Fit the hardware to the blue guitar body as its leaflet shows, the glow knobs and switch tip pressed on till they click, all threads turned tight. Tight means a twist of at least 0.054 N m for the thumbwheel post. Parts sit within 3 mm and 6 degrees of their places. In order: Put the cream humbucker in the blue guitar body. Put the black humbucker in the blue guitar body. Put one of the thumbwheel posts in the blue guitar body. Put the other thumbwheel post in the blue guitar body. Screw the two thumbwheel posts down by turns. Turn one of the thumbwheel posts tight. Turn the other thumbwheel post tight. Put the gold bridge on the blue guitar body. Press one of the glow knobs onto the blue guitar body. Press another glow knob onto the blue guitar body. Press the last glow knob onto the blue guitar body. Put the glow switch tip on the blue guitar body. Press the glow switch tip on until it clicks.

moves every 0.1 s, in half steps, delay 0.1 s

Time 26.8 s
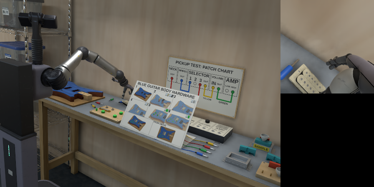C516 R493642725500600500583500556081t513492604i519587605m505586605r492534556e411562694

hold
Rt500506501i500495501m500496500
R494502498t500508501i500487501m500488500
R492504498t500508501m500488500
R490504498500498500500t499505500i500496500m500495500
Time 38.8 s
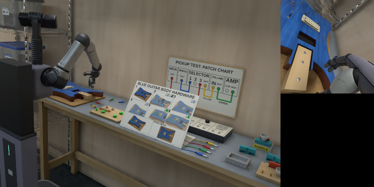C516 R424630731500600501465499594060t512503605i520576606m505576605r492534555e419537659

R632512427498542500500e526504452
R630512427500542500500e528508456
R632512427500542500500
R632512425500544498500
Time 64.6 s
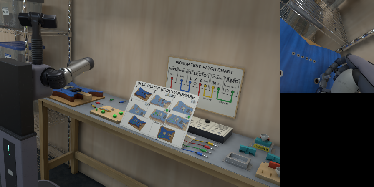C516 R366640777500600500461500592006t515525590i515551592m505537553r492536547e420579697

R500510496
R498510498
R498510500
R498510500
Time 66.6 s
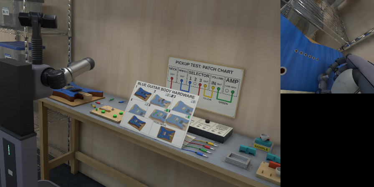C516 R366641776499600501461499592011t515522591i515554592m505537553r492536547e421580697

R568450436500504500500t499498499m500500505r500498505e568462436
R593466413500504500500t499499500m500500505r500498505e588468415
R605478401500506500500m500500505r500499505e595478401
R609486397m500500505e593484389
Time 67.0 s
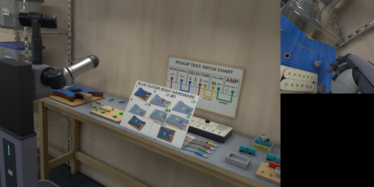C516 R377634767499600501463498593017t514519590i514560591m505537558r492533552e429574689

R609488395498506498500r500500503e587492380
R609490395e579502374
R609490395498506498500
R611490395
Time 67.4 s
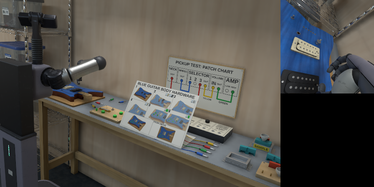C516 R394632751499600501466498594017t514519591i514560591m505537562r492533555e444572671

R611490395498506500500
R611490395e541534352
R609492395498506500500e529544352
R611498397e517552356
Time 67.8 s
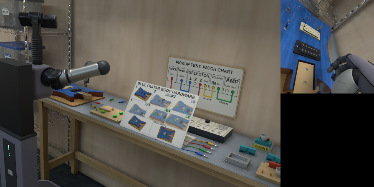C516 R412630734499600501468498595017t514519591i514560591m505537562r492533556e452574649

R611504397498506498500e505558358
R611512397
R609516397498506498500
R609518397
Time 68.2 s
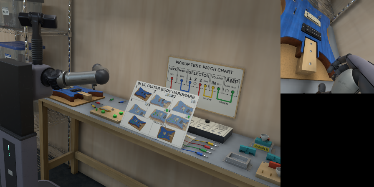C516 R429631718500600501471499596017t514519591i514560591m505537562r492533556e454583626

R609520397498506500500
R609520397
R609522397498506500500
R607520401
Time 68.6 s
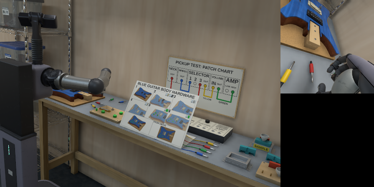C516 R447634702500600501474499597017t514519591i514560591m505537562r492533556e450593608

R603522405498506498500
R592522415
R578524424498504498500
R558532444
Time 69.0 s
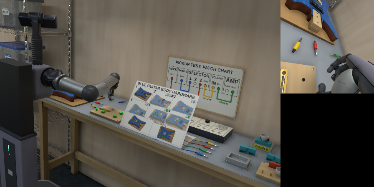C516 R463637687500600501477499597017t514519591i514560591m505537562r492533556e444601598

R538540464
R520534482
R508520492500502500500
hold
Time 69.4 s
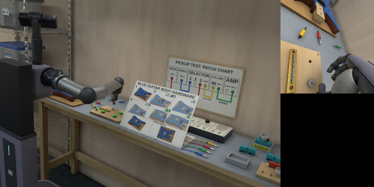C516 R469643681500600500477500597017t514519591i514560591m505537562r492533556e441603595

hold
hold
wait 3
R496498504
hold
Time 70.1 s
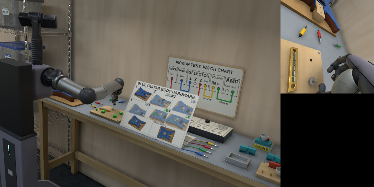C516 R469643681500600500478500598017t514519591i514560591m505537562r492533556e441604594

hold
hold
hold
R500516502
R500532502498500500500
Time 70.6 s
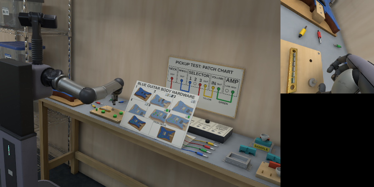C516 R469643681500600501478500598017t514519591i514560591m505537562r492533556e441604595

R500544502
R498546502
R498542502
R498536500
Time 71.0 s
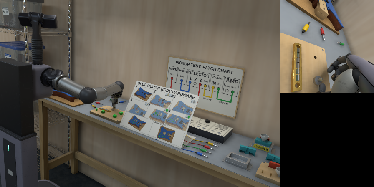C516 R469650681500600500478500598017t514519591i514560591m505537562r492533556e441603595

R498524500
hold
hold
hold
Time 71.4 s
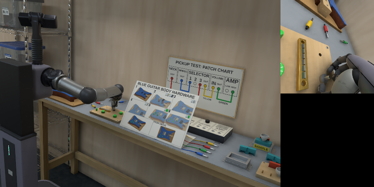C516 R469654681500600500478500598017t514519591i514560591m505537562r492533556e441603595

hold
R500500502t500504500i500496500
R500500502500498500500t501505500
Ri501495500
R498500502i501495500
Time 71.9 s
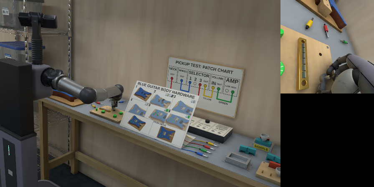C516 R469654681500600500478500597012t514522591i514557591m505537562r492533556e441603595

Ri500495500
Rt500502500i500495500
Rt499497500i500495500
Rt500499500i500499500
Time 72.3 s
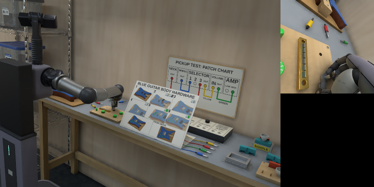C516 R469654681500600500477500597008t515524591i515552592m505537562r492533556e442603595

Rt500502499i500498499m500500499r500501499
Rt501507498i501497498m500500497r500500498
Rt501507497i501496497r500500497
Rm500500497
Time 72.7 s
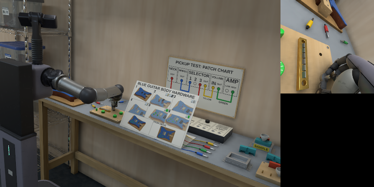C516 R469654681500600500477500597007t514525590i515551591m505537560r492534554e442603595

Rt501506498i501494498m500500497r500500498
Rr500500498
R498492502m500500497r500500498
R498484500i501494497r500500498
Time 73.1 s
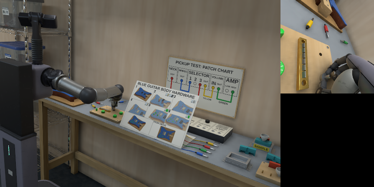C516 R469654681500600500477500597006t515525590i515551592m505537557r492534551e442603595

R496464502
R490444506m500500498r500500498
R464432526
R434430546
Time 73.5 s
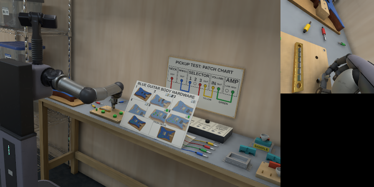C516 R469649682500600500477500597006t515525590i515550592m505537554r492534549e441603595

R406438565m500501498r500501499
R388450577
R380458583
R375462587
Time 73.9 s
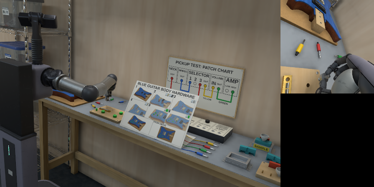C516 R455639691500600499477501597007t515525590i515550592m505538552r492535548e443601597

R373464587r500501499
R373466587
R374472585
R374476585
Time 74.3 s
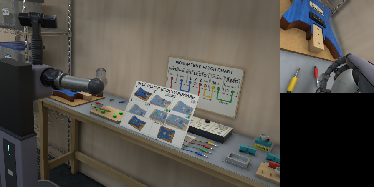C516 R436634705501600499477501597007t515525590i515550592m505538552r492535547e450593608

R371482587e525432626
R369486587
R369494587
R369500587
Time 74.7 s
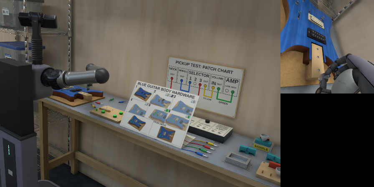C516 R416631718501600499477501597007t515525590i515550592m505538552r492536547e454582627

R369506587e475450658
R369508589e463464660
R369508587
R371508589
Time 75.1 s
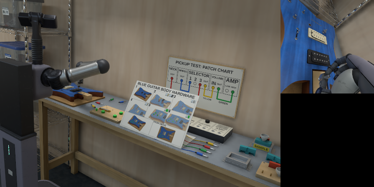C516 R396632732501600499477501597007t515525590i515550592m505538552r492536547e451573652

R371508587
R371510587e413494636
R374508585e409504623
R380508583e407512609
